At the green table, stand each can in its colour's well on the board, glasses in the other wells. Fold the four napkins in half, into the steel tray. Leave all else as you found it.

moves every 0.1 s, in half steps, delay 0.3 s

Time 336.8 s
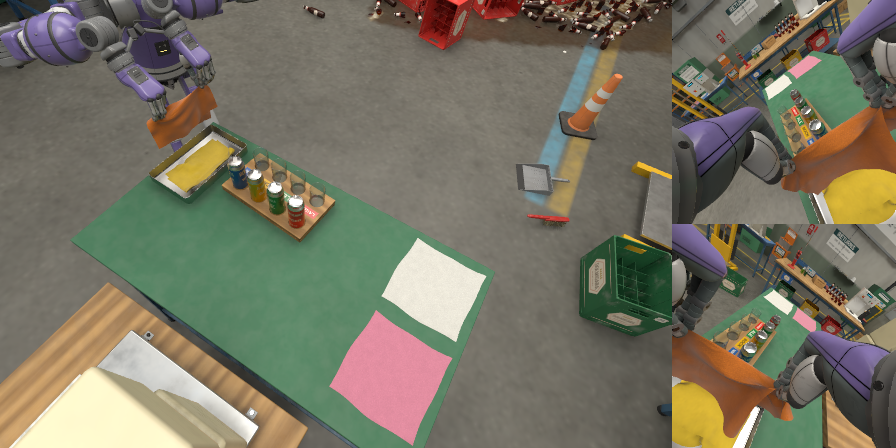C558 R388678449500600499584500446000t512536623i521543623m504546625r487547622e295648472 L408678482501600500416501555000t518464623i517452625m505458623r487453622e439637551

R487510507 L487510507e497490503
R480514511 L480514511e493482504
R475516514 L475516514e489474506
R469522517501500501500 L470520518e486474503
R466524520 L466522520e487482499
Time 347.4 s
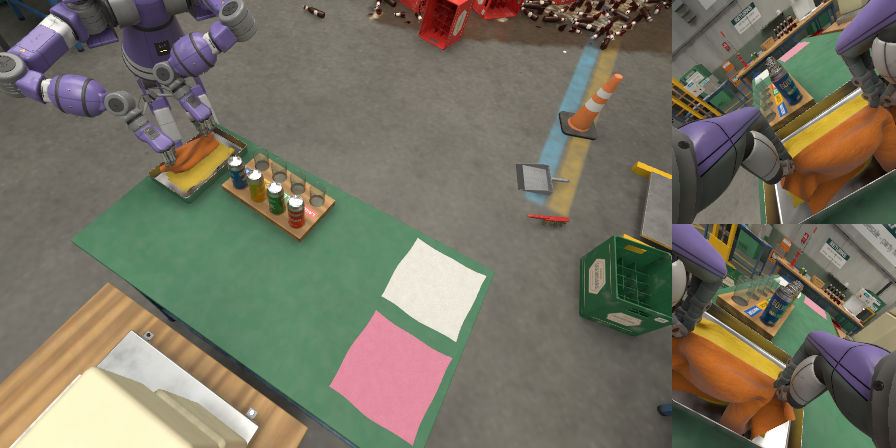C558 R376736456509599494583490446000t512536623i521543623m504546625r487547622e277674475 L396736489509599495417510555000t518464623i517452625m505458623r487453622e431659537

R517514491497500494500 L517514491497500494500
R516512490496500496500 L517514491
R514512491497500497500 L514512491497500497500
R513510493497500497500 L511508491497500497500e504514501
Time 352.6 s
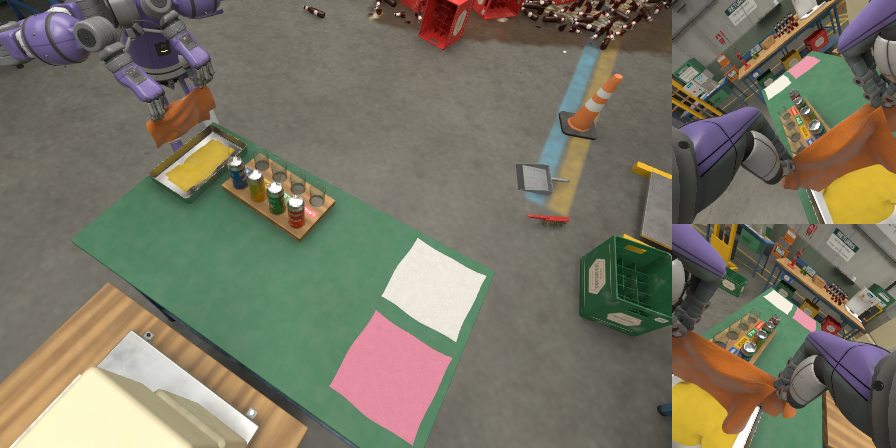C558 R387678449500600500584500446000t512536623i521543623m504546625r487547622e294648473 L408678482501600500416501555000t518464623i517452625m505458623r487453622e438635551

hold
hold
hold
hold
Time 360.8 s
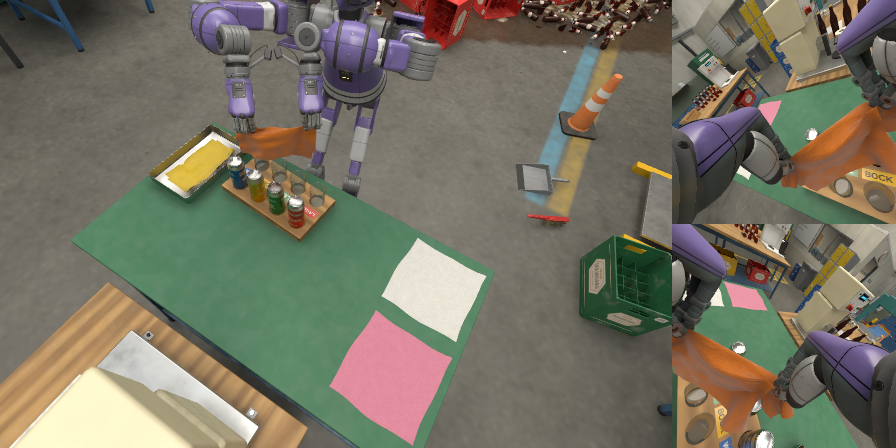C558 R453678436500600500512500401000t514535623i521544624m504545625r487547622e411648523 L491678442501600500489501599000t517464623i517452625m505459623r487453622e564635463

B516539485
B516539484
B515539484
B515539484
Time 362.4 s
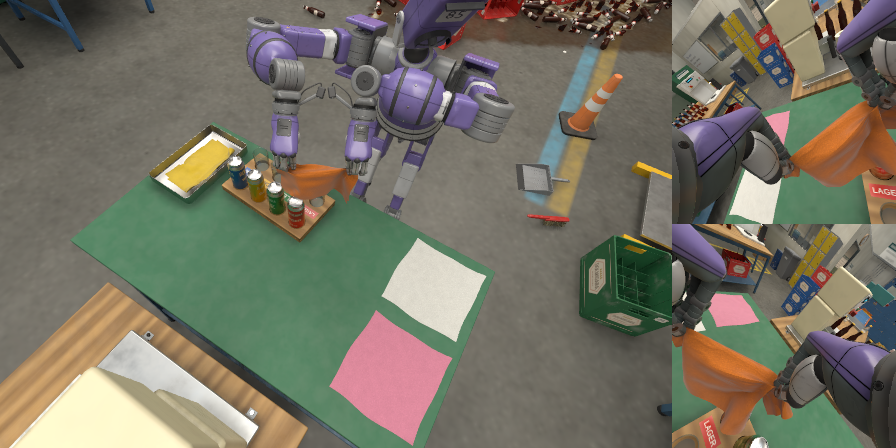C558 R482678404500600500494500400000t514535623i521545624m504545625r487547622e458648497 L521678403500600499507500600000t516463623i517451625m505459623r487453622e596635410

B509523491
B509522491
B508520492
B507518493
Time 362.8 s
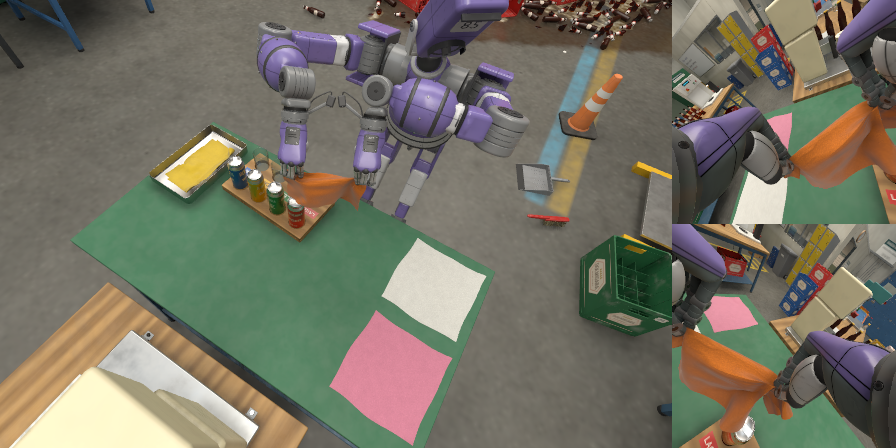C558 R487678398500600500491500400000t514535623i521545624m504545625r487547622e465648491 L526678395500600499510501599000t516463623i517451625m505459623r487453622e601635400

B506517493
B506515494
B505513495
B504511496
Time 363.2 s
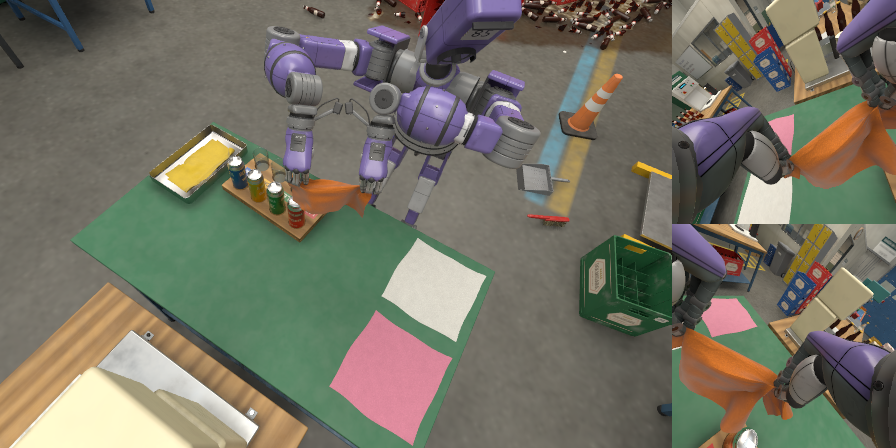C558 R491678393500600500488500401000t514535623i521545624m504545625r487547622e471648487 L530678389500600499513500599000t516463623i517451625m505459623r487453622e605635393

B503508496
B503506497
B502505498
hold
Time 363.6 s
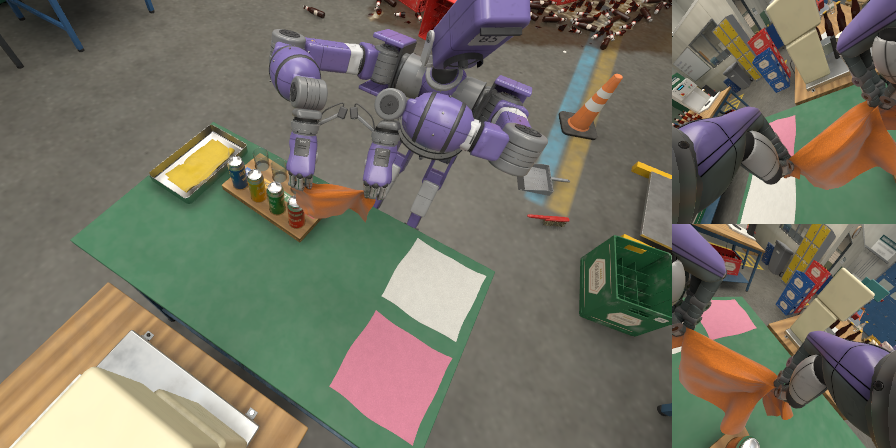C558 R493678390500600500487500401000t514535623i521545624m504545625r487547622e475648484 L532678385500600499514500599000t516463623i517451625m505459623r487453622e607635388

hold
hold
hold
hold
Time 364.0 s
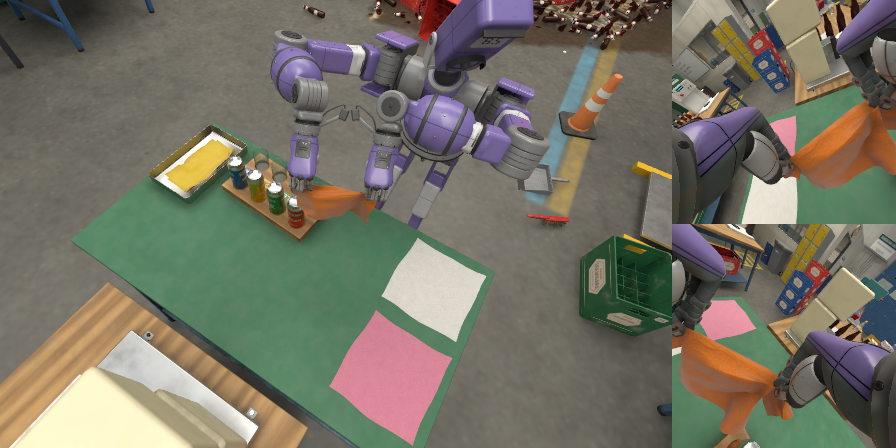C558 R494678389500600500486500401000t514535623i521545624m504545625r487547622e476648483 L532678384500600499515500599000t516463623i517451625m505459623r487453622e608635386

hold
hold
hold
hold
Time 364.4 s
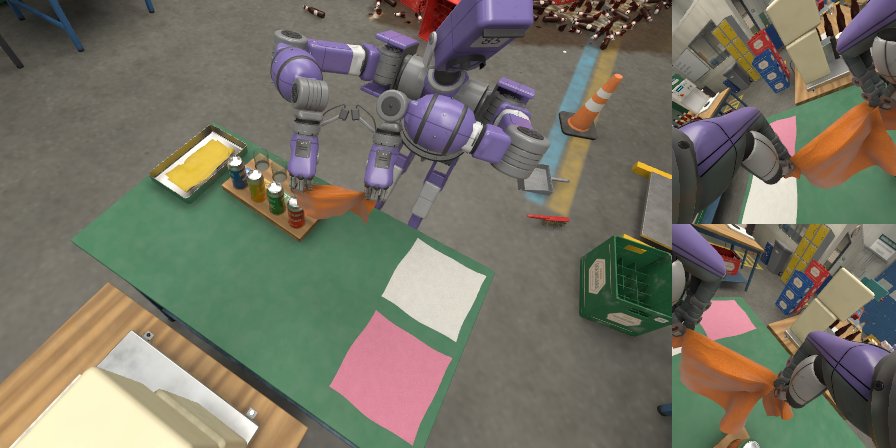C558 R493678389500600500486500401000t514535623i521545624m504545625r487547622e476648483 L532678384500600499515501599000t516463623i517451625m505459623r487453622e608635386

hold
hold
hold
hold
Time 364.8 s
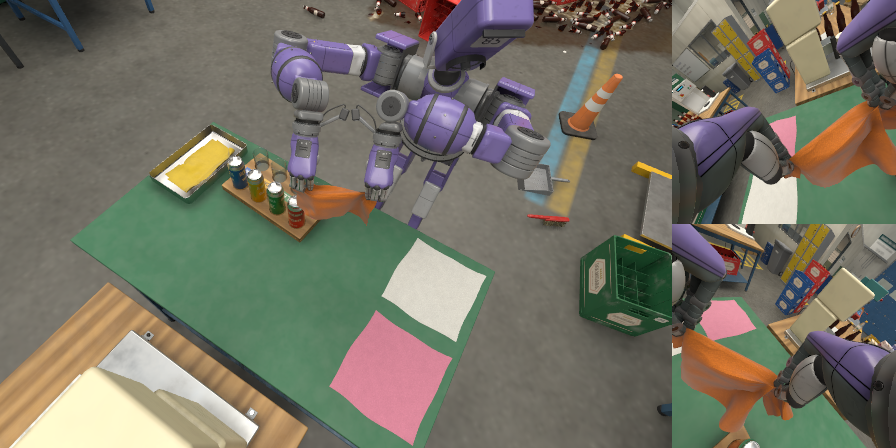C558 R494678389500600500486500401000t514535623i521545624m504545625r487547622e476648483 L532678384500600499515501599000t516463623i517451625m505459623r487453622e608635386

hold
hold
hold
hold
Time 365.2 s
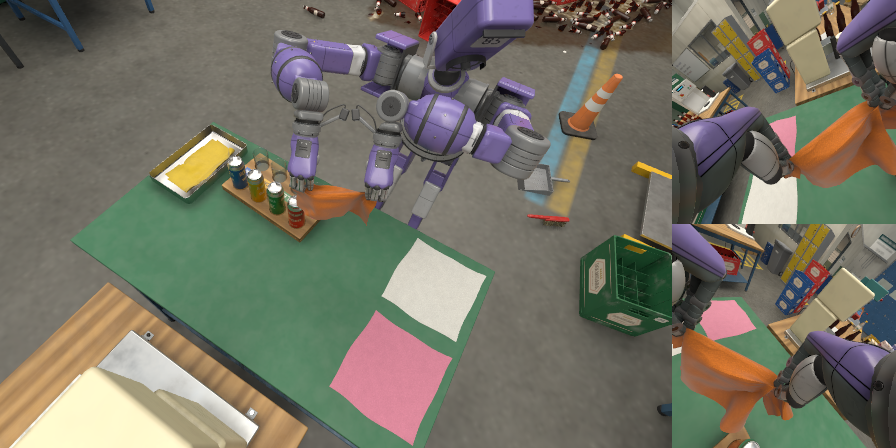C558 R494678389500600500486500401000t514535623i521545624m504545625r487547622e476648483 L532678384500600499515501599000t516463623i517451625m505459623r487453622e608635386

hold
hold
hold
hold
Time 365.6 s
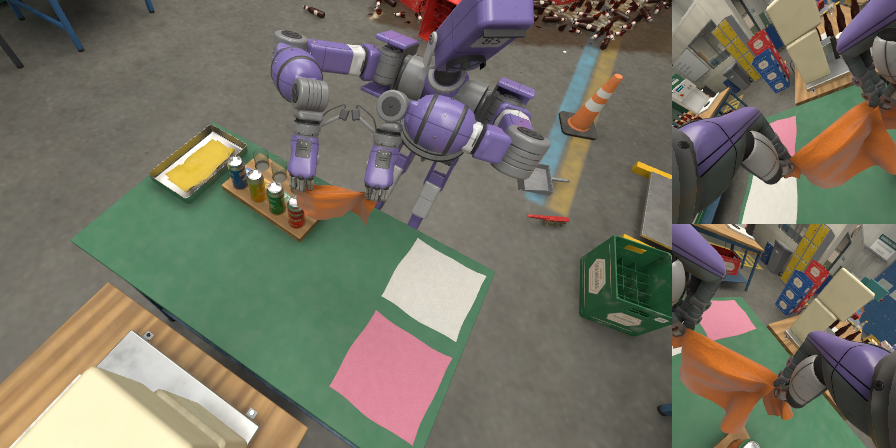C558 R494678389500600500486500401000t514535623i521545624m504545625r487547622e476648483 L532678384500600499515501599000t516463623i517451625m505459623r487453622e608635386

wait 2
R506504503500502500500 L506504500500502500500
R511508508500504500500 L510508501500504500500
R517512511500508500500 L516514501500506500500
R521516513500510500500 L521516501500508500500
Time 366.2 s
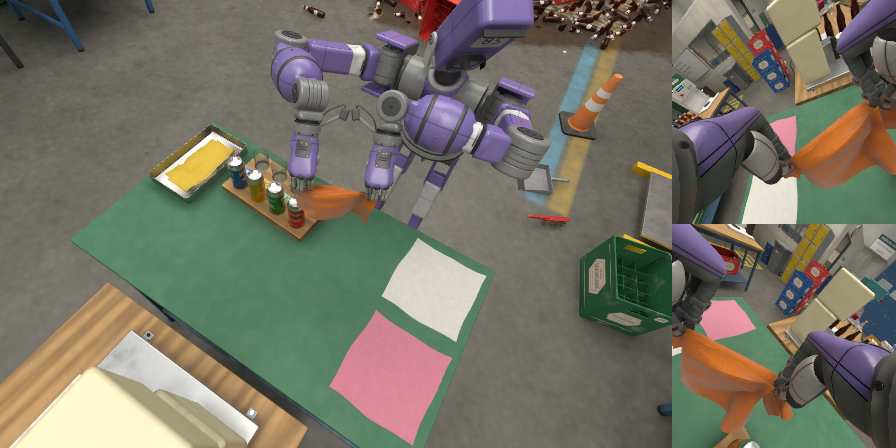C558 R494678389500600500486500401000t514535623i521545624m504545625r487547622e476648483 L532678384500600499515501599000t516463623i517451625m505459623r487453622e608635386

R527520515500510500500 L525520503500510500500
R530522518500510500500 L527522501501512501500
R531524520500512500500 L528524503500512500500
R531526520501514499500 L528524503501512499500
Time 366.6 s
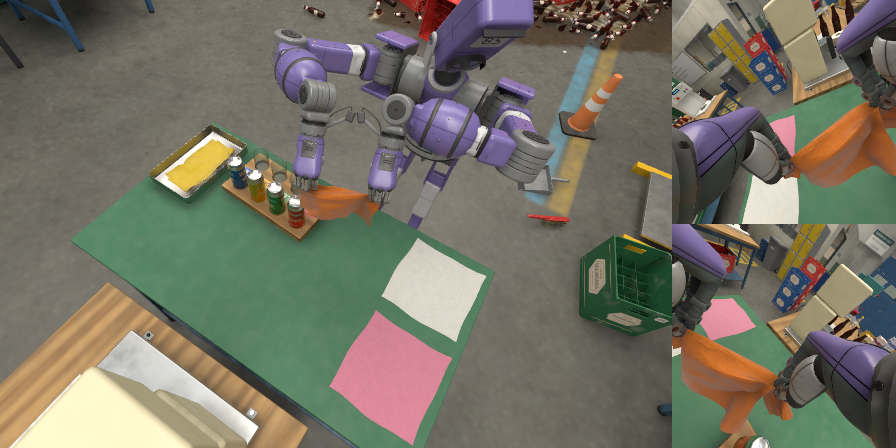C558 R497680391500600500481500402000t514535623i521545624m504545625r487547622e476648484 L535681385500600499519501598000t516463623i517451625m505459623r487453622e611637384

R531524520501512499500 L528524503501512499500
R533524518501512501500 L528524503500512500500
R534524520501514501500 L528524503500514500500
R534524520500514500500 L528524503500514500500
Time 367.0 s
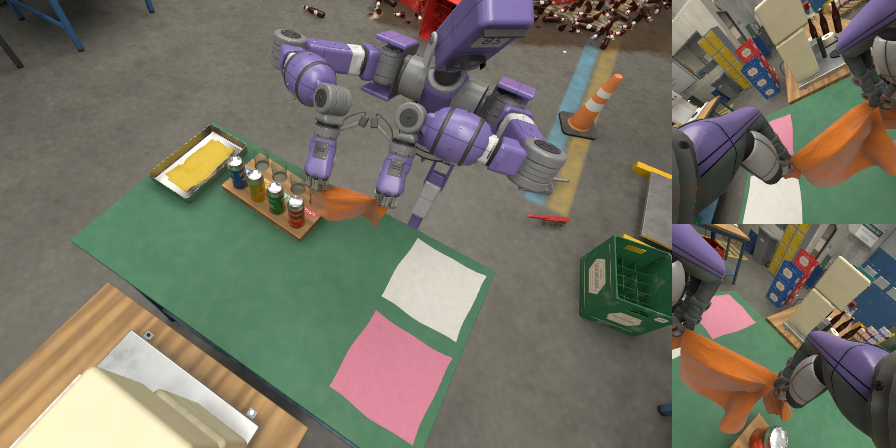C558 R504686395500600500472500404000t514535623i521545624m504545625r487547622e475649485 L542686385500600500528500596000t515463623i517451625m505459623r487453622e619640381

R533524518500512500500 L527524504500512500500
R534526520501512499500 L527524504500512500500
R533524518501512499500e506494486 L525524503500512500500e537508497
R533526518500512500500 L525526503501512499500e537510497
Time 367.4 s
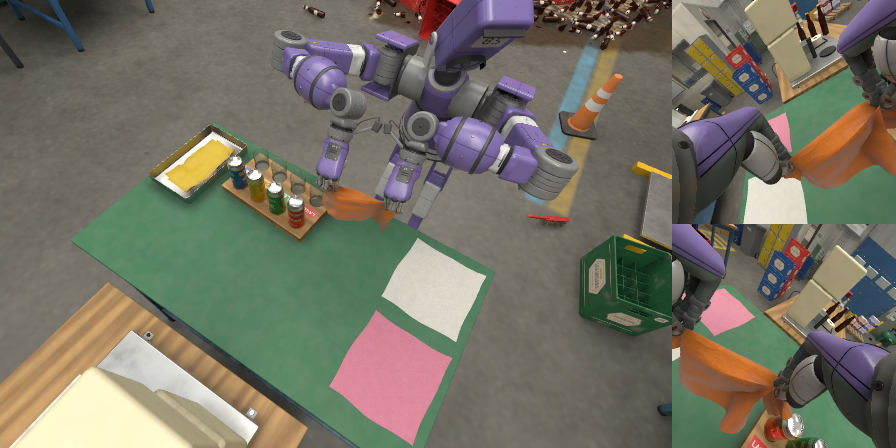C558 R511691399500600500463500407000t514535623i521545624m504545625r487547622e476649484 L548691386500600499538501593000t515463623i517451625m505459623r487453622e627644379

R531528517500512500500 L523528503501512499500
R527534515500512500500 L521534501500512500500
R518538510500508500500 L516538501500508500500
R514544508 L508544503500504500500
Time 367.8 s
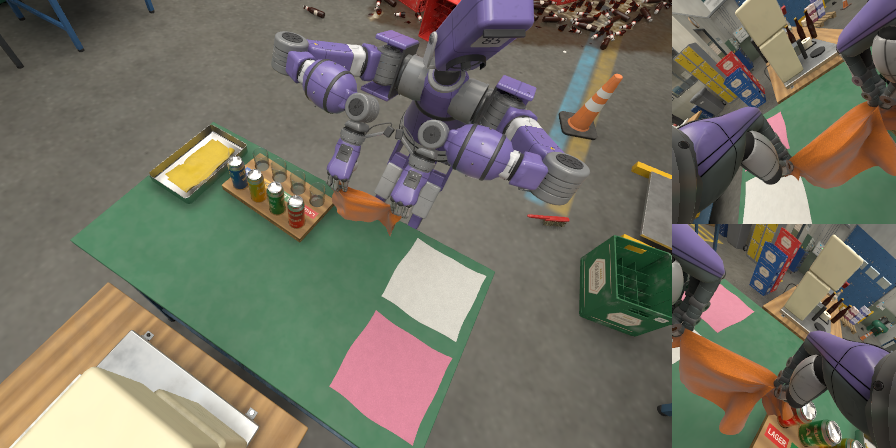C558 R518696403500600500455500411000t514535623i521545624m504545625r487547622e477648481 L553696387500600499546500589000t515463623i517451625m505459623r487453622e634646378

R507548507501504501500 L504548501500504500500
R503548506 L503548500
R503548503500504500500 L500546497500504500500
R503546500 L499546496e501524496
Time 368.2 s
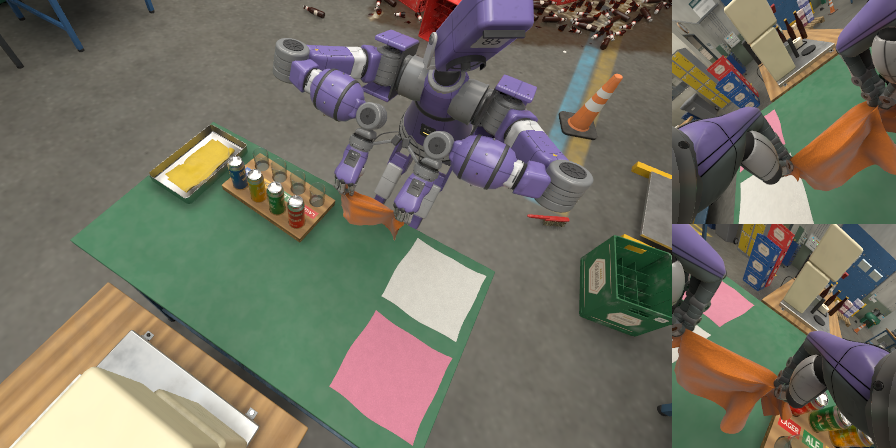C558 R523705406500600500449500414000t514535623i521545624m504545625r487547622e477651477 L557704387500600499551500586000t515463623i517451625m505459623r487453622e638652377

R496544493500502500500 L494544489500502500500e500516497
R490542484500502500500 L490542482500502500500
R484538476500502500500 L484538476
R480532469 L480534469
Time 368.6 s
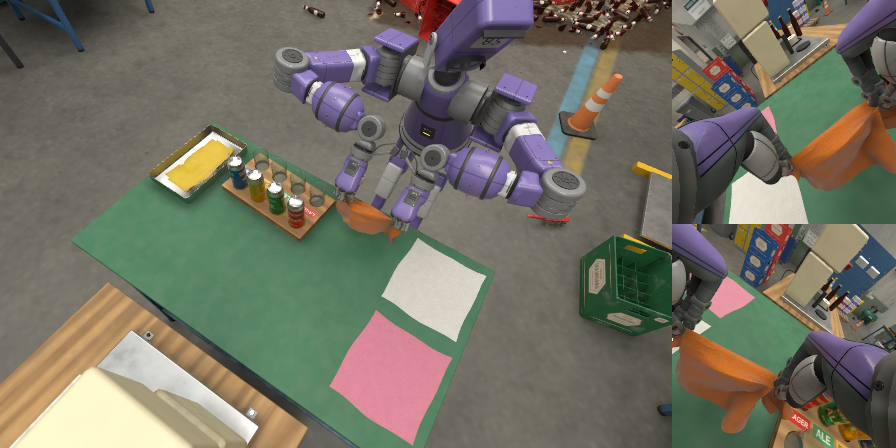C558 R524715407500600500447500415000t514535623i521545624m504545625r487547622e477657474 L557715387500600500554500584000t515463623i517451625m505459623r487453622e639658376

R479528465 L479526465
R477524463 L477524463
R476520462497500500500 L477520460497500503500
R474516460496500501500e504504490 L476516459
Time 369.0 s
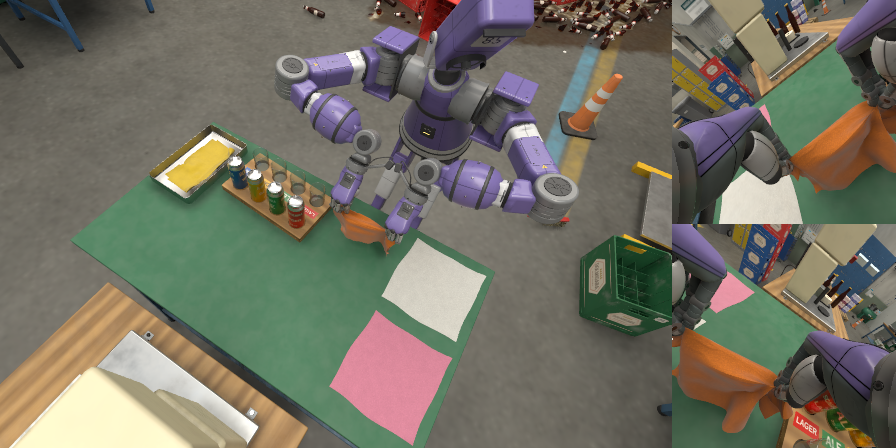C558 R520723402500600500446500416000t514535623i521545624m504545625r487547622e478661472 L554723382501600500554500584000t515463623i517451625m505459623r487453622e637662375

R474514460494500503500 L474514460496500504500
R474512460494500503500 L474514460494500503500e484504499
R476516462494500503500 L477516460494500503500e484506499
R477522463494500503500 L476520462496500504500e483512500
